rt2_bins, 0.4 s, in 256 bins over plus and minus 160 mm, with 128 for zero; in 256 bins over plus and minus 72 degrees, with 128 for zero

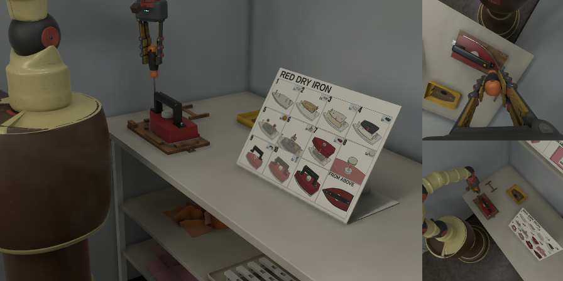R 468 86 240, 0 -1 -100, -35 94 -1, 31. Base. Camera -667 -1412 701, 63 68 -37, 74 -68 1

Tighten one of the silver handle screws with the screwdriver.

0 130 127 128 129 128 44 213 128 128 128
